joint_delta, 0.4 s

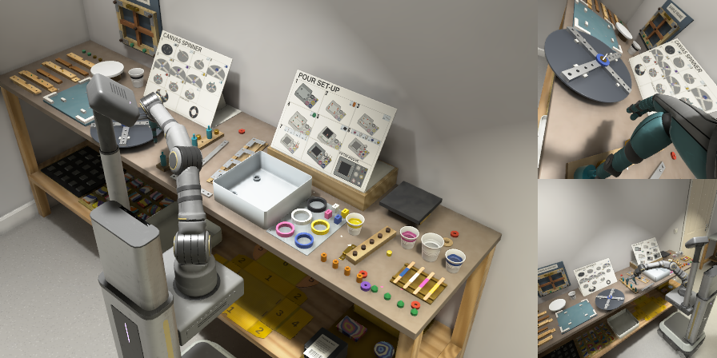R joints -42 37 34 56 -38 59 31, 362 506 979, -1 0 -100, 72 69 -1, 81, tips 14 -9 104, 19 88 105, 5 83 106. Torso joints 417. Base. Camera -819 -1079 2248, 60 52 -61, 66 -75 -1

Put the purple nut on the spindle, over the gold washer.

R508490502512504498499495t499507501i501495500m500501499 B500500500
